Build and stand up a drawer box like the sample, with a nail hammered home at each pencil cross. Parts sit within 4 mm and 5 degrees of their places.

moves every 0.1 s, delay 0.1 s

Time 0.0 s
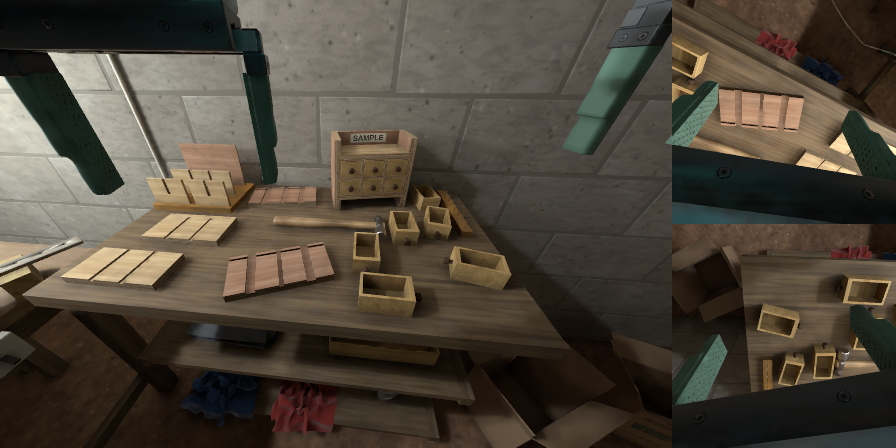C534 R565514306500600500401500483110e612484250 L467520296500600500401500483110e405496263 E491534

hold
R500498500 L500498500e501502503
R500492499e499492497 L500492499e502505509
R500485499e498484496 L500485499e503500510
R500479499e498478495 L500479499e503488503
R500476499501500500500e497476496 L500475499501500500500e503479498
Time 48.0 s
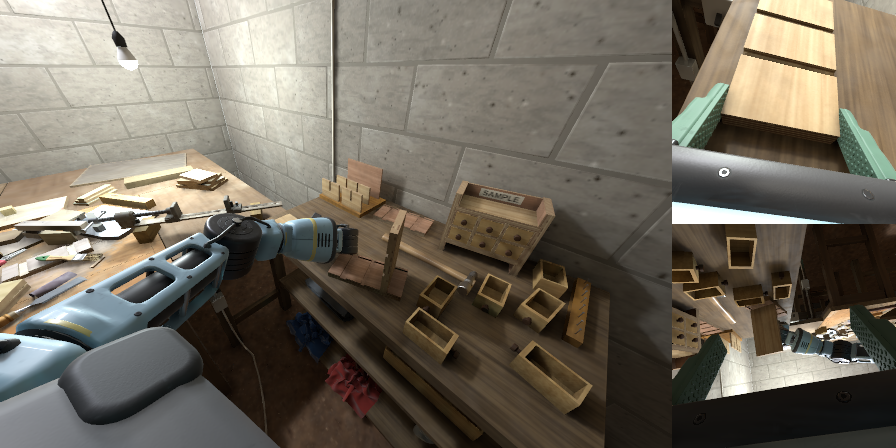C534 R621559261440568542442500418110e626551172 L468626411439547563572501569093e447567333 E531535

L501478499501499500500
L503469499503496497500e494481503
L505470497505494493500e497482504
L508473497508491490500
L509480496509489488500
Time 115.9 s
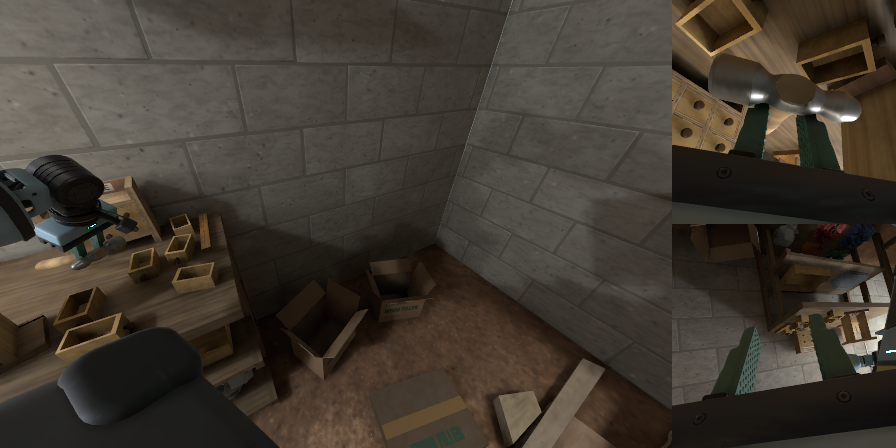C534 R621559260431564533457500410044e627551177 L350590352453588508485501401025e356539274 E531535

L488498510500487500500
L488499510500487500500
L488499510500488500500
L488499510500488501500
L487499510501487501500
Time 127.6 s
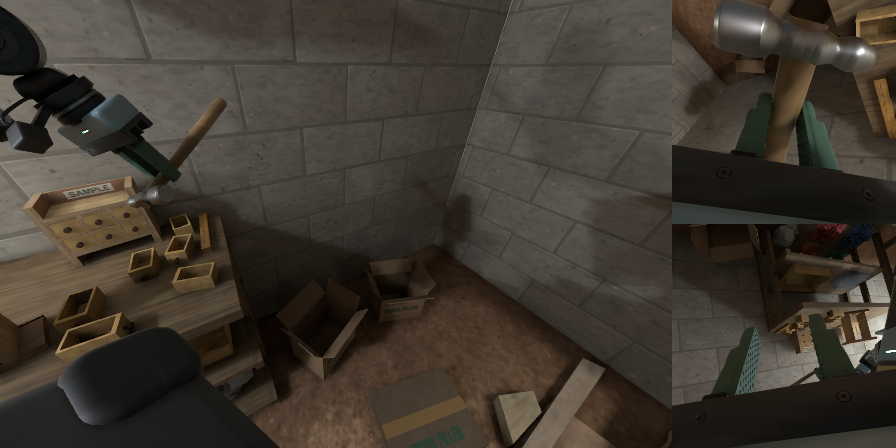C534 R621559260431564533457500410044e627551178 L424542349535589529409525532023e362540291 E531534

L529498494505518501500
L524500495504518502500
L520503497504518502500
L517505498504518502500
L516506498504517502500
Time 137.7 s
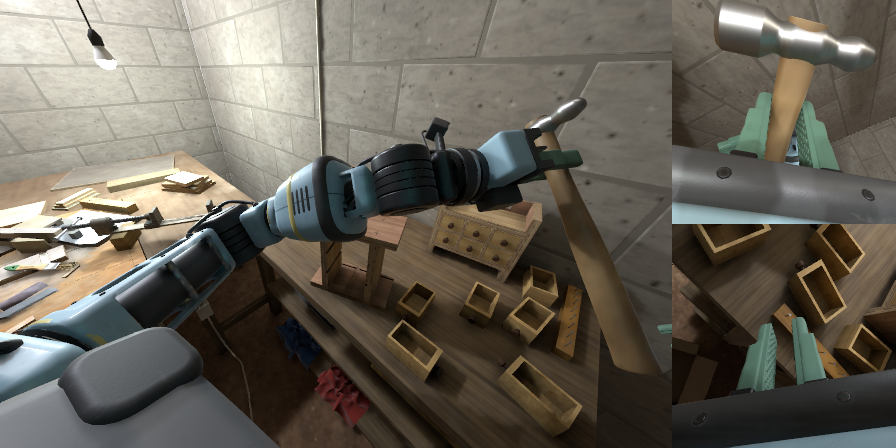C534 R627588303447578532488456589016e623552216 L572527322599494515507430429023e451562334 E531535

R499509509489515503500 L510495464516507495500
R498508510489514503500 L510496464515507495500
R498508509489515504500 L510496465515507495500
R497509509490515504500 L510496464516508495500
R498509508490515503500 L509495464516508494500
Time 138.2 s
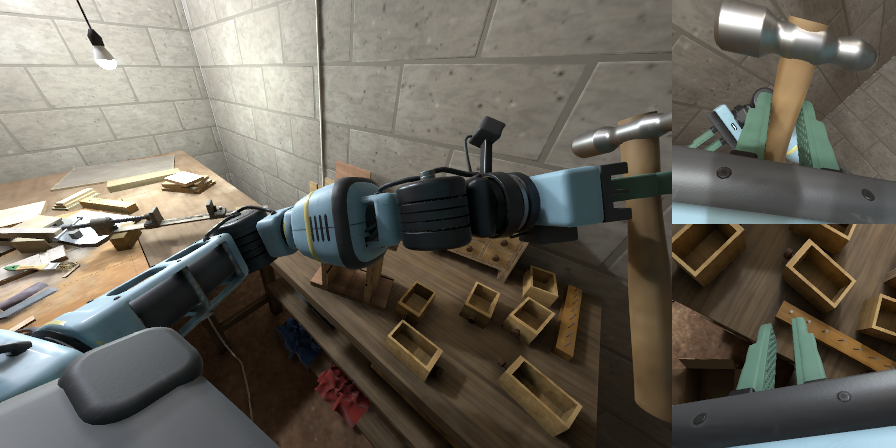C534 R626593308450581530517475595016e621552222 L578525303599484498491453412023e458562332 E531535

R497508508490515503500e496498508 L509495463516507494500
R497508508490515503500e496497509 L509496464516507495500
R497508508490514503500e495498511 L509496464516507495500
R497510508491514503500 L509496466515507495500
R495516508493511502500 L508497469513506495500
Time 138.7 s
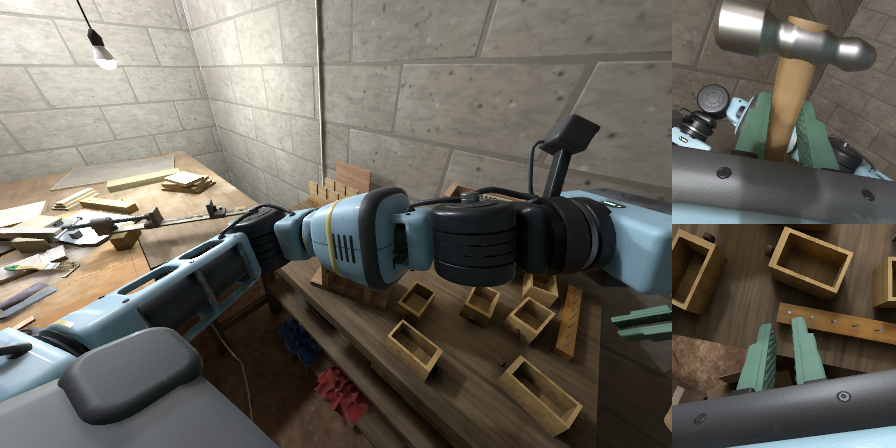C534 R624597312453584527544495590016e618551227 L583522284595478479475483405023e467559330 E531535

R494523507495507501500 L507497472512505496500
R494524505497504500500 L506498478510504497500
R495519503 L504497484507503498500
R497511501500500500500 L502499491504502499500
hold
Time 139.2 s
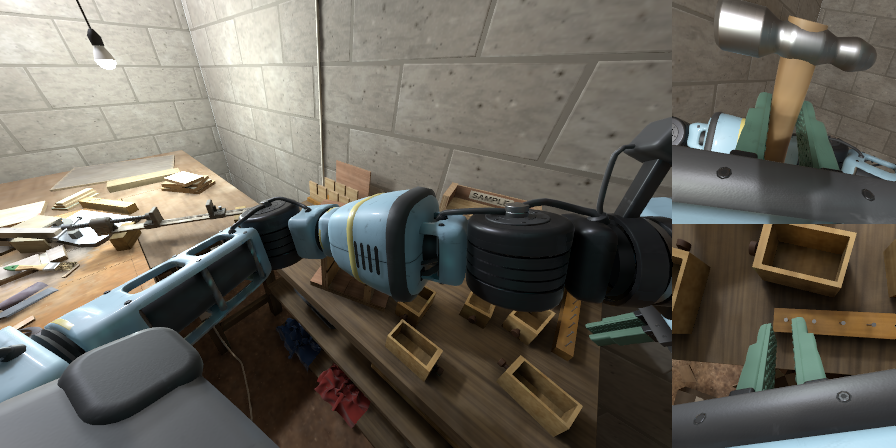C534 R622607315454585526550500587016e617556230 L586522273592477469468500405023e472555328 E531535

hold
hold
hold
R499506501 L500500500500500499510
R497513502 L500500500500500499505
R495518503
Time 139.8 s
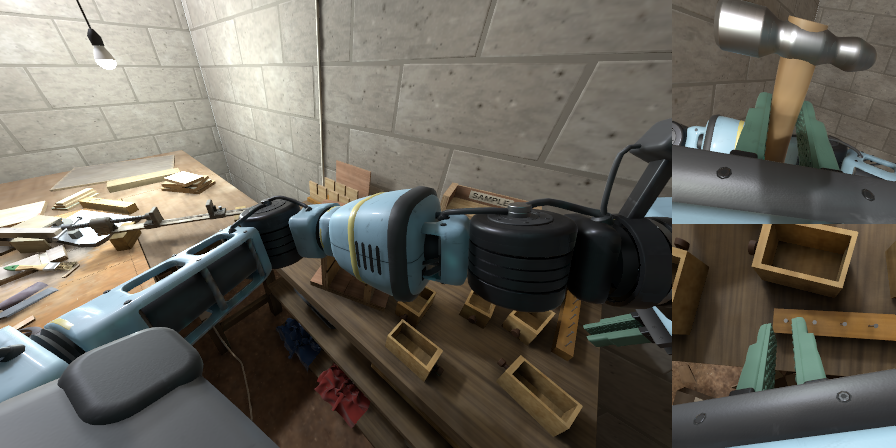C534 R622609315454585526550500587016e616557230 L586522273592477468468501405031e472556328 E531534

R500499500 L500498500500500499503
R502491498 L500500499
hold
hold
hold
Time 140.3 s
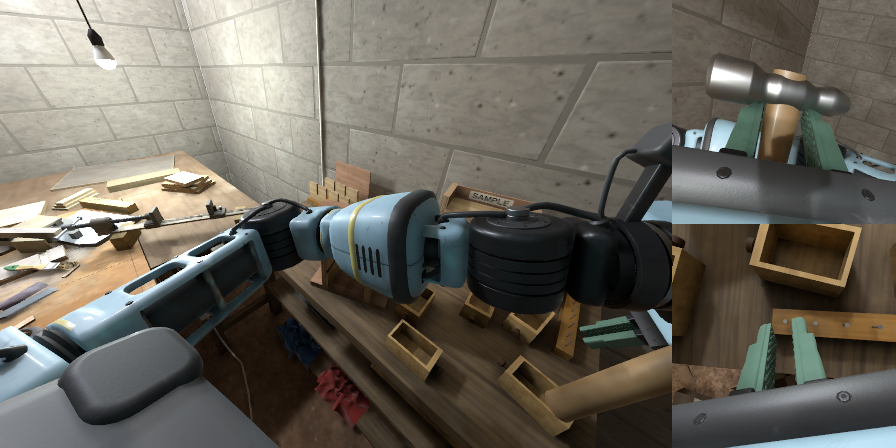C534 R621610315454585526550500587016e616557230 L586522273592477468468500405033e472556328 E531534

hold
hold
hold
hold
R495514503
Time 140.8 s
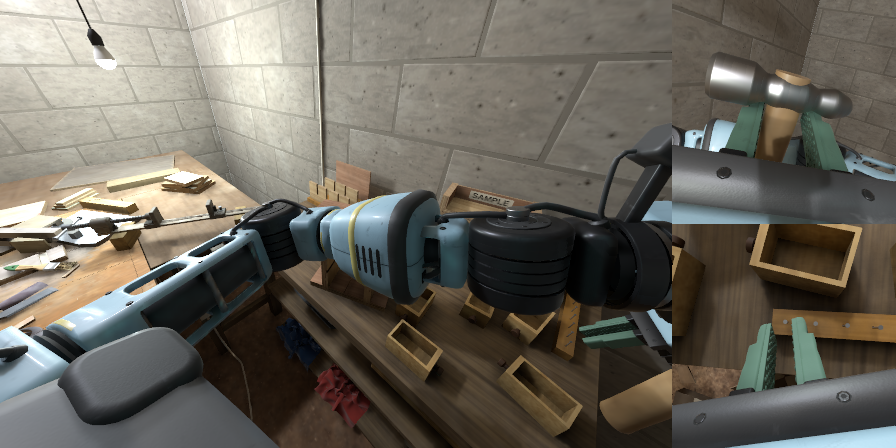C534 R621610315454585526550500587016e616557230 L586522273592477468468500405033e472556328 E531534

R491526506
R492521504
R498506501
R500500500
hold
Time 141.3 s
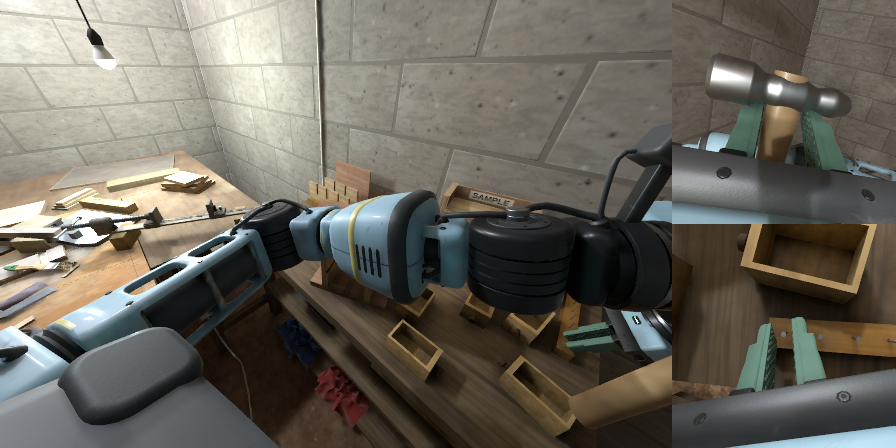C534 R619617317454585526550500587016e615561232 L586522273592477468468500405033e472556328 E531535

hold
R500500500500500500484 L500499500500500500467
hold
hold
hold
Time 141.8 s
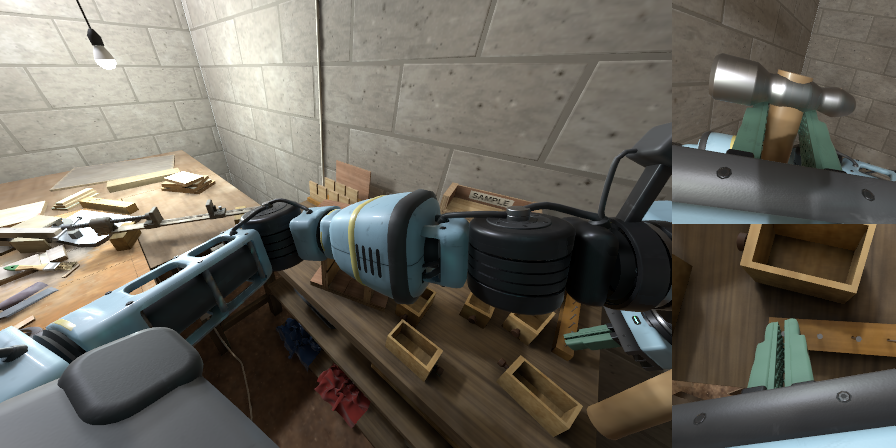C534 R619617317454585526550500587003e615561232 L586522273592477468467500405025e472556328 E531535

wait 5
L500498500
hold
hold
hold
R500496500
R500492500
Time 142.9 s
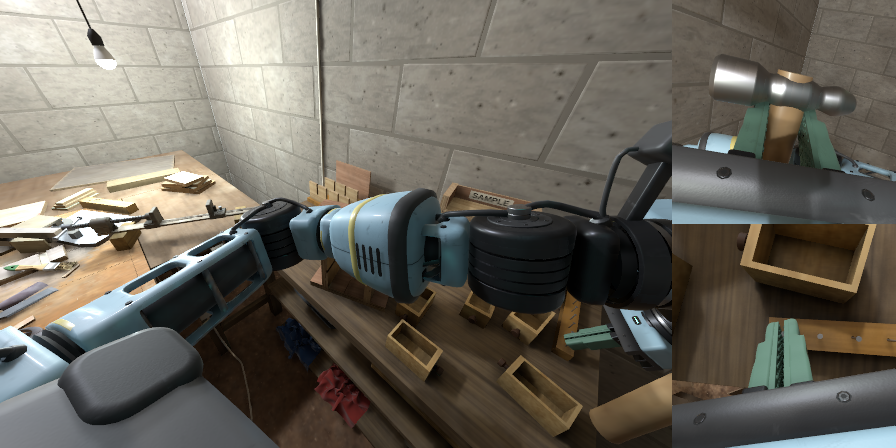C534 R619617317454585526550500587003e615561232 L586522273592477468468500405025e472556328 E531534

R500489500
R500487500
R499485499499500499500
R497484498498500497500
R494492495496500493500
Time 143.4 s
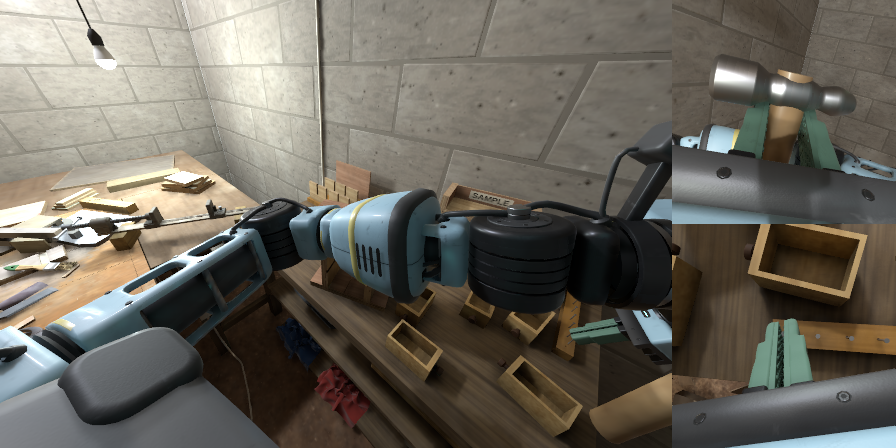C534 R618611317455585526550500587003e616557230 L586522273592477468468500405025e472556328 E531535

R491501492494500490500e505487492
R489505490493500488500
R489505489492500486500
R487507488492499486500
R488506489492499486500
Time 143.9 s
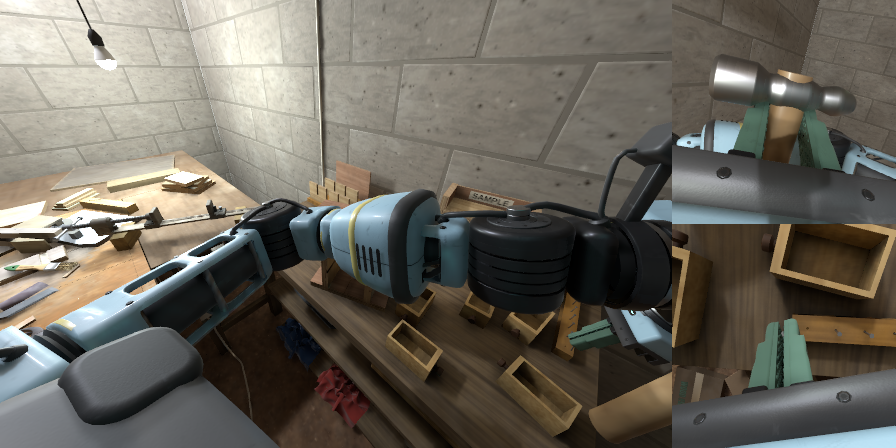C534 R613612311477596513550500587003e618551227 L586522273592477468468500405025e472556328 E531534

R489505489492500487500
R489504490492500487500
R490507491493500489500
R492509494495500492500
R496512496497500495500
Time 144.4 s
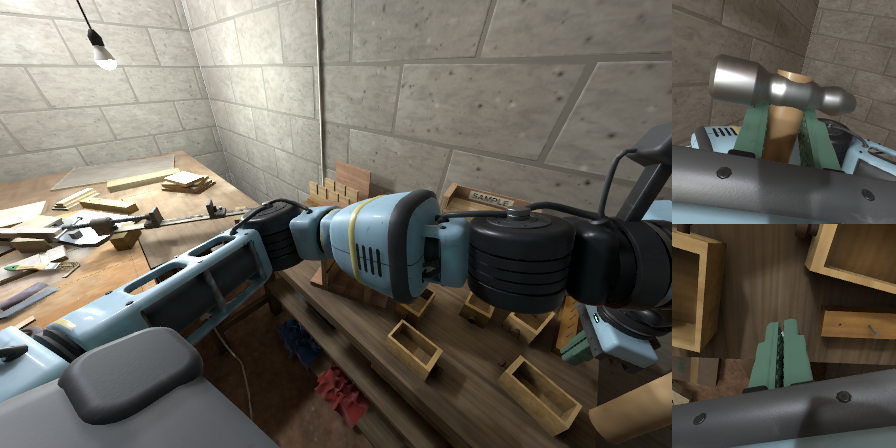C534 R608615307497600501550500587003e617549230 L586522273592477468468500405025e472556328 E531534

R498514498
R497513501e498503503
R495509503
R494507504
R495507503
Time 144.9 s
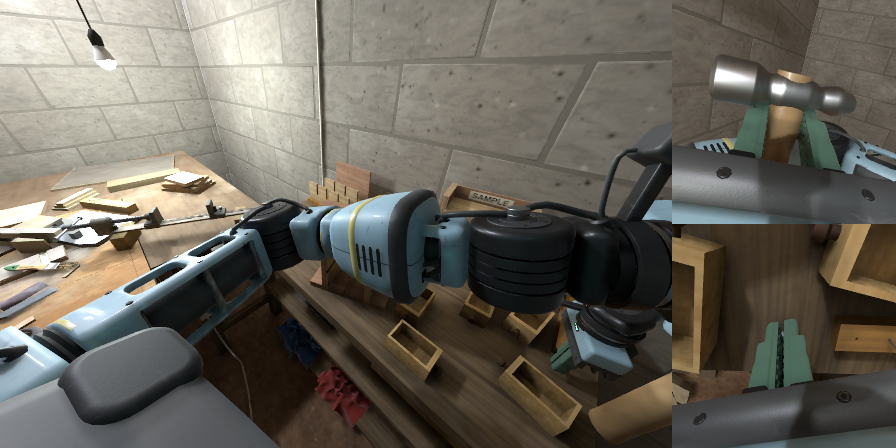C534 R606621307500600500550500587003e615550232 L586522273592477468468500405025e472556328 E531535

R496508502
R497508501
R498506500
hold
R500500500
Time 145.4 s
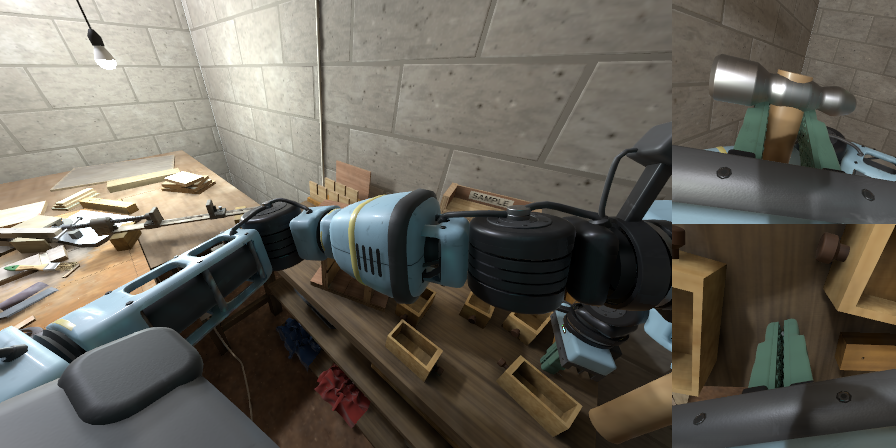C534 R604625308500600500550500587003e615552233 L586522273592477468468500405025e472556328 E531535

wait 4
R500499501
hold
hold
hold
R499500500500500500510
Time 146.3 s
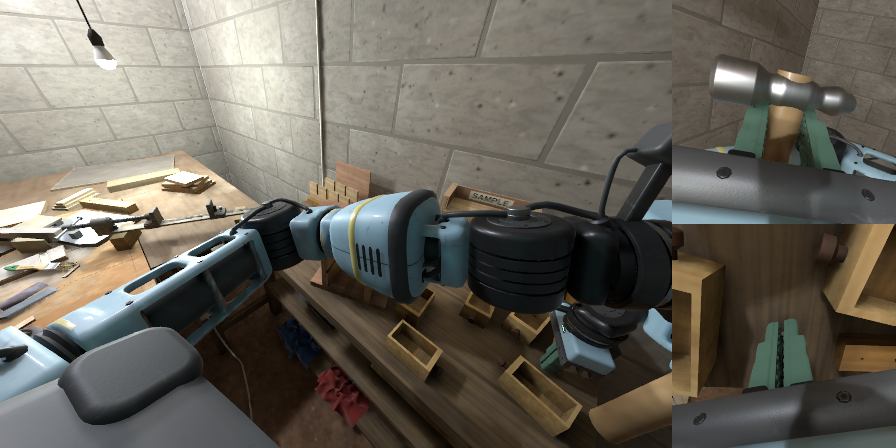C534 R604624308500600500550500587003e615552234 L586522273592477468468500405025e472556328 E531535

hold
hold
hold
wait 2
R502500499
R505500497
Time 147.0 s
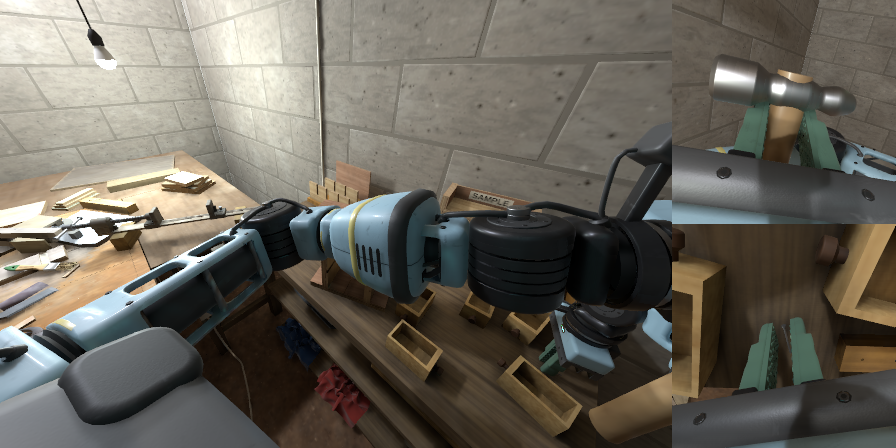C534 R604624308500600500550500587013e615552234 L586522273592477468468500405025e472556328 E531534

R508500495
R508500495
R506500496
hold
hold
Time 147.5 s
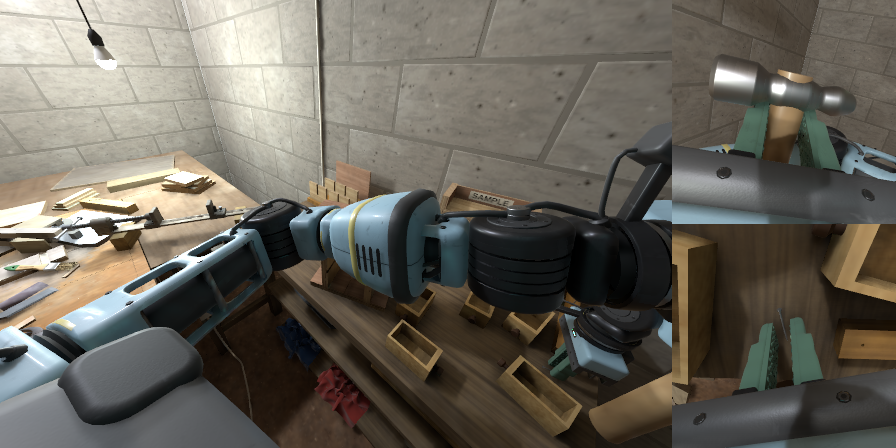C534 R607625306500600500550500587013e616552231 L586522273592477468468500405025e472556328 E531535

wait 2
R500501500
hold
R500502500
hold
R499502500
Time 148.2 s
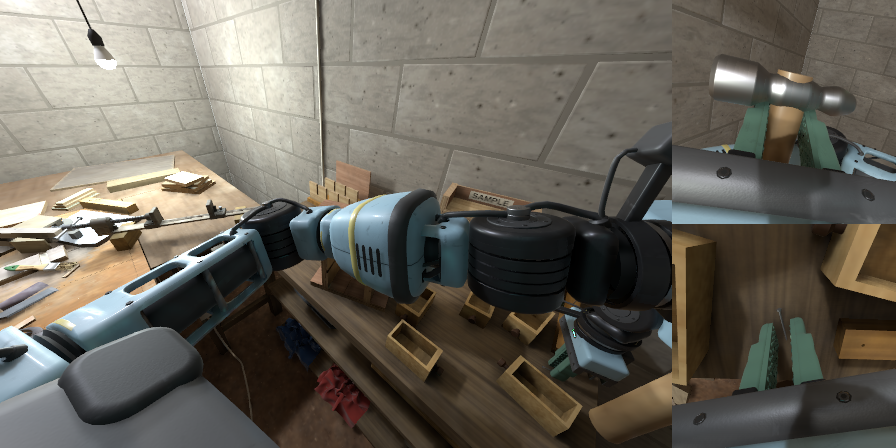C534 R607625306500600500550500587013e616552231 L586522273592477468468500405025e472556328 E531534

R499502500
R500502500
R500502500
R500503500
R500503500
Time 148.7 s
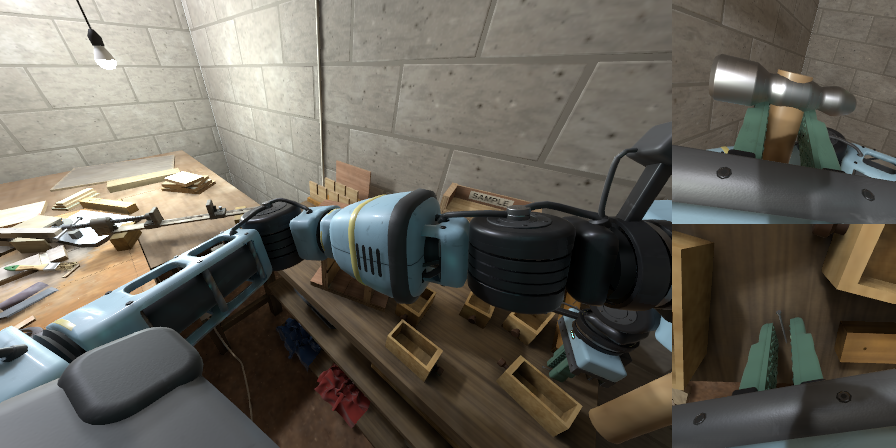C534 R607626306500600500550500587013e616553232 L586522273592477468468500405025e472556328 E531535

R500500500 L500500500
hold
hold
hold
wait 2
R500500500500500500487
